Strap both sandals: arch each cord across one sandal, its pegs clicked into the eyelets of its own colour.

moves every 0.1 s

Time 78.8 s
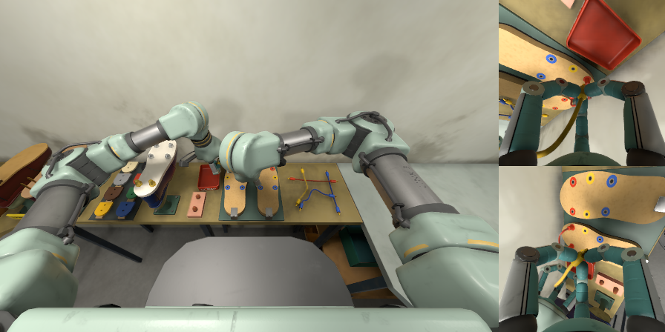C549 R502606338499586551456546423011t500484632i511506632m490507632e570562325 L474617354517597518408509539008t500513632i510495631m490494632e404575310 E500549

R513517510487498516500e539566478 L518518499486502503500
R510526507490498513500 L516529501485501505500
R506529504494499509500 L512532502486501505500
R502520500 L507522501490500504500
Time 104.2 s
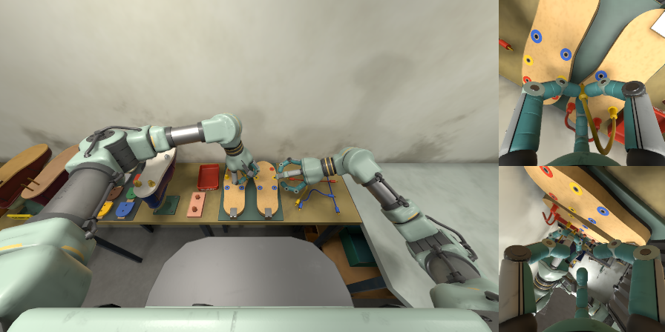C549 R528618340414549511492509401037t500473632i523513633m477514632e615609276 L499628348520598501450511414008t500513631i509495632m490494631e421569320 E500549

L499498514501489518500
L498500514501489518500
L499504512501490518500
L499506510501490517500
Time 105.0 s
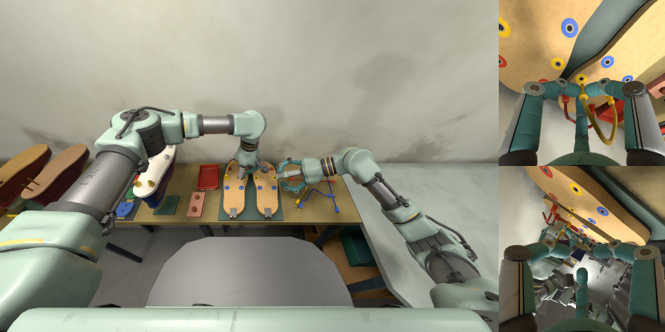C549 R528618340414549511492509401037t500473632i523513633m477514632e615609276 L498630354489599503465499406008t500513631i509495632m490494631e440559325 E500549

hold
hold
L500499499
hold
hold
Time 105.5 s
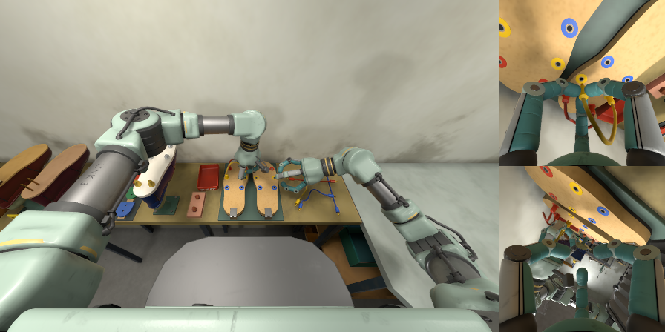C549 R528618340414549511492509401037t500473632i523513633m477514632e615609276 L498630354489599503465499406008t500513631i509495632m490494631e440559325 E500549

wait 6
L499503499
L499508499501500499500
L499511499
L499510499
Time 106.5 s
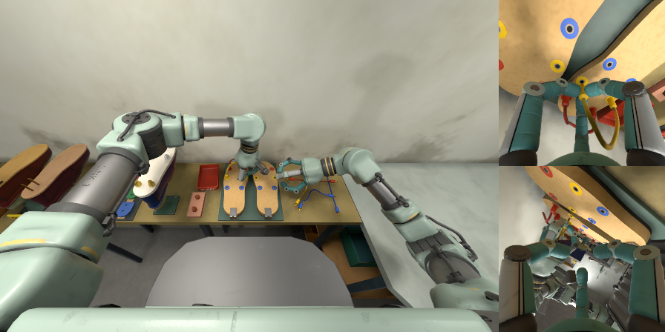C549 R528618340414549511492509401037t500473632i523513633m477514632e615609276 L498633355490599503465499406007t500513631i509495632m490494631e440561325 E500549

L499508499
L499507499
L499504499
L499503499
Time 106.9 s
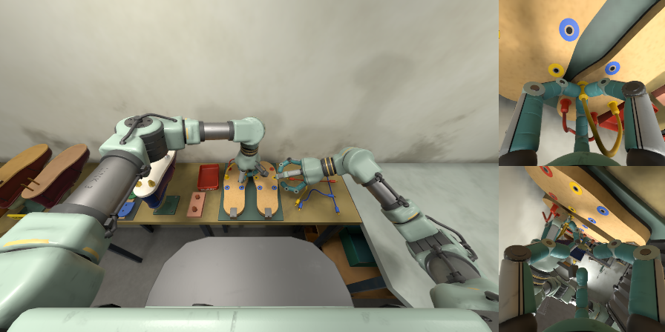C549 R528618340414549511492509401037t500473632i523513633m477514632e615609277 L498635355490599503465500406007t500513631i509495632m490494631e440563325 E500549

hold
hold
hold
hold
L499504499
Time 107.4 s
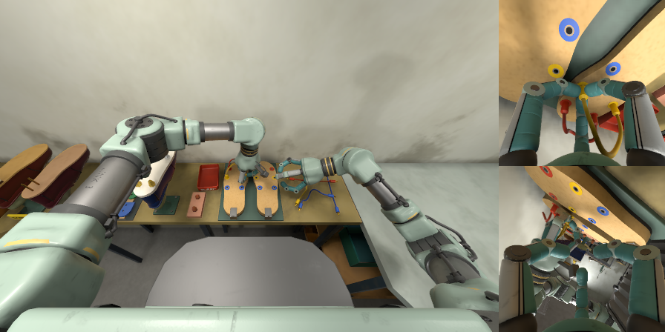C549 R528618340414549511492509401037t500473632i523513633m477514632e615609277 L498636355490599503465500406007t500513631i509495632m490494631e440563325 E500549

L499507499
L499510499t500485490i480512479m518512483
L499512499
hold
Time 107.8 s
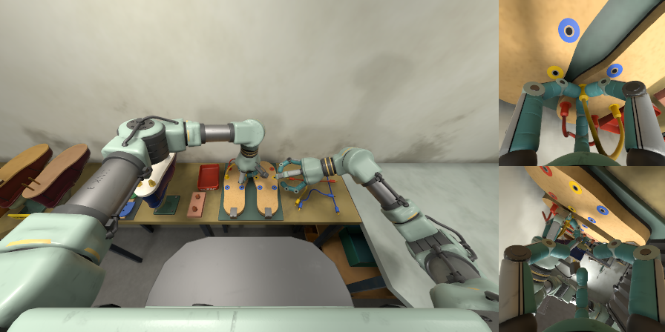C549 R528618341414549511492509401037t500473632i523513633m477514632e615609277 L498637355490599504465500406008t500513631i509495631m489494631e441564325 E500549

Lt500485490i480511482m520511483
L499504499
L499500499
hold
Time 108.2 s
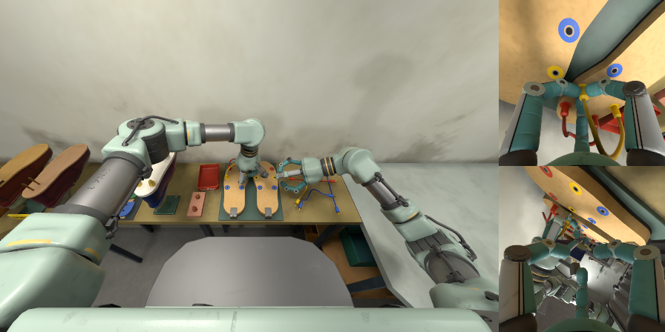C549 R528618341414549511492509401037t500473632i523513633m477514632e615609277 L498637355490599503465500406008t500513631i509495632m490494631e441564325 E500549

L499500498
hold
hold
L499498499
hold
hold
L499499499
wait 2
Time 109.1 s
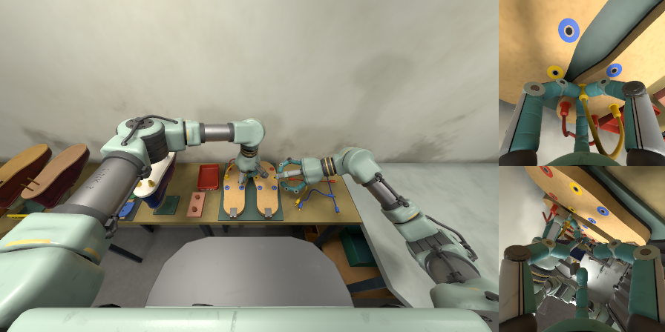C549 R528618340414549511492509401037t500473632i523513633m477514632e615609277 L498637355490599503465500406007t500513632i509495632m490494631e440564325 E500549

Rt500502500i499499500m501499500 Lt500492495i489507491m511506492
Rt500505499i496497498m504498498 Lt500501500i499500500m501500500
Rt500502500i499499500m500499500 Lt500502500i501499500m499499500
Rt500503499i497498499m503498499 Lt500503500i502498500m498499500
Rt500501501i499500501m501499501 Lt500504500i503498500m497498500
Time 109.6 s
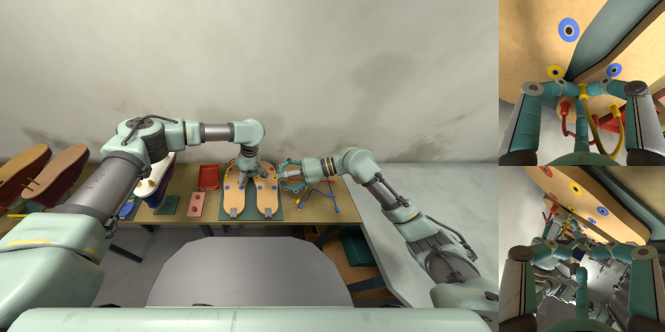C549 R528618340414549511492509401031t500477632i520511632m479512632e615609277 L498636355490599503465500406012t500516632i510494632m488493632e440563325 E500549

Rt500501500i498499500m502499500 Lt500508500i509495500m493496500
Rt500500501i500500501m501500501 Li509495500m492496501
Lt500504501m494497501
hold
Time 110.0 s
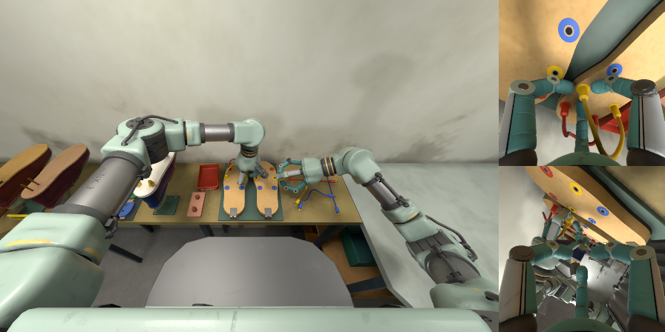C549 R528618340414549511492509401029t500477633i519511633m480512632e615609276 L498637355490599503465500406028t500523632i519489632m481489632e440564325 E500549

hold
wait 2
L499496499e502504500
L499490499
L500482498
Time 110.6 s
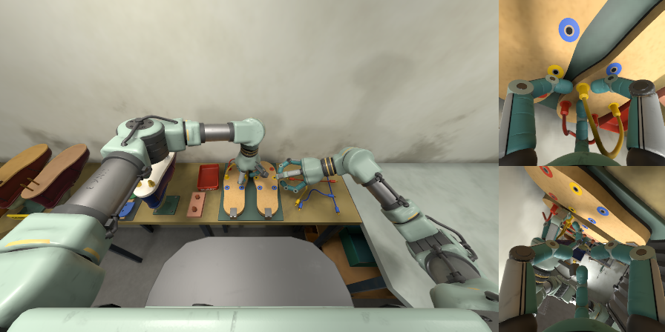C549 R528618340414549511492509401029t500477633i519511633m480512633e615609276 L498636355490599503465499406029t500522633i519488632m481489633e440564324 E500549

L501472499500501500500
L502464499
L503457500500501500500
R502493498499501498500 L503457500500504500500
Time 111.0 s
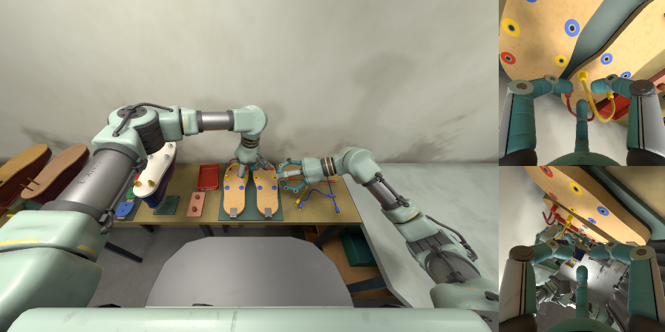C549 R528618340414549511492509401029t500477633i519511633m480512633e615609276 L499624355490599503464500407029t500522633i519488632m481489633e440555325 E500549

R505482497497504493500 L502461500501510502500
R512476494495507488500 L502469500502515503500
R519479491493509485500 L503474499503518504500
R526488489492509484500 L504479500503520504500
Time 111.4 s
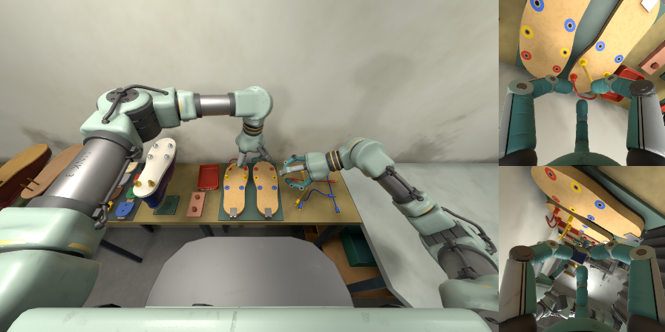C549 R532612339421560514486505401029t500477633i519511633m480512633e621600279 L500612355488599507450500414029t500522633i519488632m481489633e442547325 E500549

R530494488492509484500 L505482500503521504500
R533499487493509484500 L505486500502521504500
R535503486493509484500 L505487500503520504500
R537506486492508484500 L505488501503520504500e508503501
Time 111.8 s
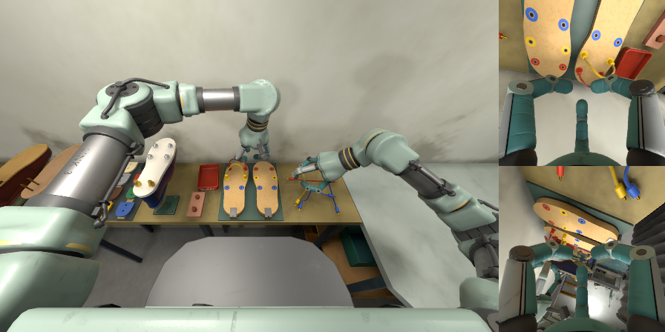C549 R545612335437576517475500403029t500477633i519511633m480512633e629588277 L502606356485598514429499430029t500522633i519488632m481489633e444544325 E500549

R537508486492508485500 L506489500503520504500
R537509486492508485500 L506491500503520504500
R537511486493509484500 L505492501503520504500
R536512487493509484500 L505492501503520504500
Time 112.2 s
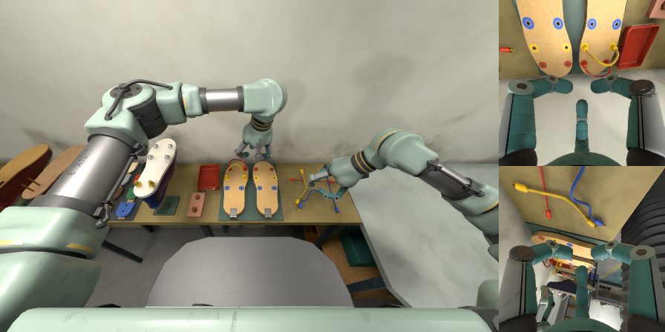C549 R559617330455588514464497407029t500477633i519511633m481512633e635580273 L504604357485596522413497450029t500522633i519488632m481489633e445545325 E500549

R535513488493508485500 L506492501503521504500
R532515488493508486500 L506492500503521504500
R531516488493508486500 L507492500503520504500
R528518489493508486500 L506493501503520505500
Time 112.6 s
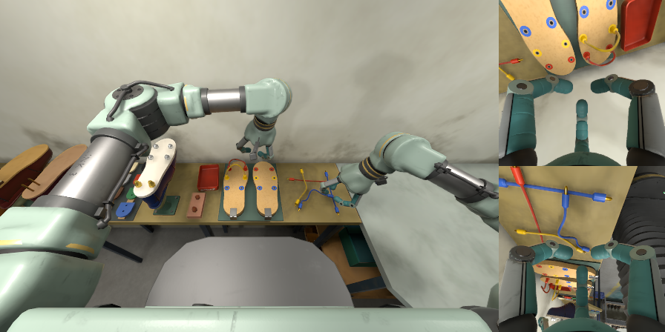C549 R573623326473596510453496412029t500477633i519511633m481512633e638576270 L507601358486595529404494475029t500522633i519488632m481489633e446546326 E500549

R526520490494507486500 L506493501503520505500e503509500
R522522492494507487500 L506493501503520504500e503512501
R518525493494507487500e495510506 L506493501502520504500
R513527495495506489500 L506491501503520504500
